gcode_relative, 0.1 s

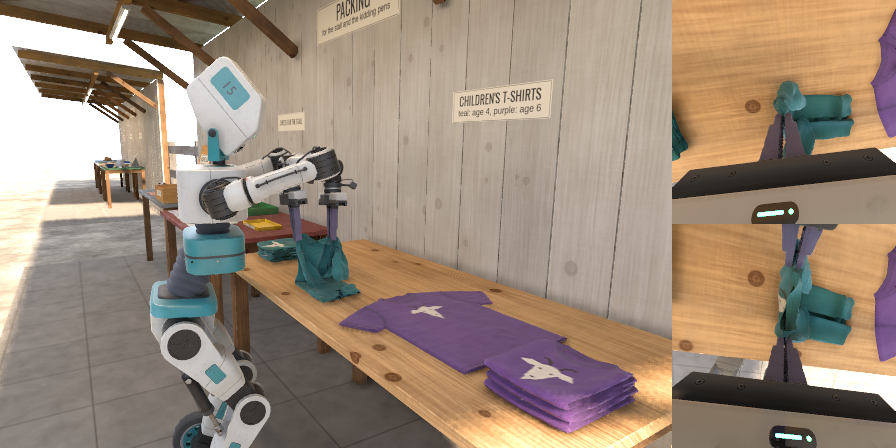R 328 -29 173, 8 -7 -99, 21 -97 8, 3. L 469 3 156, -6 -10 -99, 22 -97 9, 5. Base. Camera -80 -1584 506, 33 93 -18, 94 -34 0

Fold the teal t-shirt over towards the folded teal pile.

T1 G91 G1 X-0.4 Y-5.5 Z0.0 A0.0 B0.0 C-0.9 S4.8
T2 G91 G1 X-0.2 Y-7.6 Z-0.1 A0.0 B0.0 C-0.9 S7.0
M100 (base) 0.0 0.0 0.8
